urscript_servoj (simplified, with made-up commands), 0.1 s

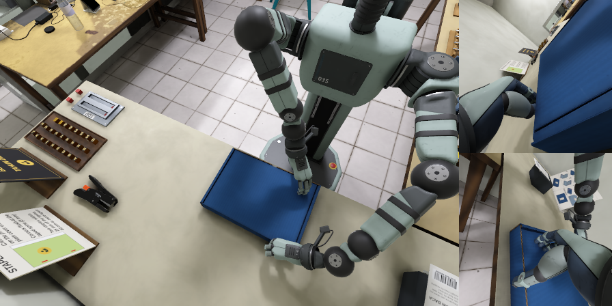R joints 128 0 39 123 13 22 -31, 400 36 859, 1 -2 -100, 65 76 -1, 77, tips 13 -5 104, 18 83 105, 3 85 105, -11 84 102. L joints 86 22 61 52 0 -40 -97, 640 54 832, 12 -36 -93, -28 88 -38, 0, tips 12 -35 104, 18 -42 105, 4 -41 105, -11 -42 102. Torso joints 689. Base. Camera 758 30 1606, -38 -30 -87, -52 85 -6
right: servoj([2.2393, 0.0086, 0.6882, 2.1491, 0.2337, 0.3760, -0.5417])
right: rq_move(12)
right: set_thumb([0.013, -0.005, 0.104])
right: set_index([0.018, 0.083, 0.105])
right: set_middle([0.003, 0.085, 0.105])
right: set_ring([-0.011, 0.084, 0.102])
left: servoj([1.4931, 0.3890, 1.0627, 0.9086, 0.0062, -0.6938, -1.6882])
left: rq_move(255)
left: set_thumb([0.012, -0.035, 0.104])
left: set_index([0.018, -0.042, 0.105])
left: set_middle([0.004, -0.041, 0.105])
left: set_ring([-0.011, -0.042, 0.102])
set_torso([0.689])
set_base([0.000, 0.000, 0.0000])

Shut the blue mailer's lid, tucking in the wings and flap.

right: servoj([2.2573, 0.0124, 0.6955, 2.1506, 0.2388, 0.3523, -0.5336])
right: rq_move(16)
right: set_thumb([0.013, -0.006, 0.104])
right: set_index([0.018, 0.084, 0.105])
right: set_middle([0.004, 0.083, 0.106])
left: servoj([1.4821, 0.3694, 1.0650, 0.8512, 0.0026, -0.7274, -1.6856])
left: set_thumb([0.013, -0.038, 0.103])
left: set_index([0.017, -0.039, 0.104])
left: set_middle([0.004, -0.040, 0.104])
set_base([0.000, 0.000, 0.0002])
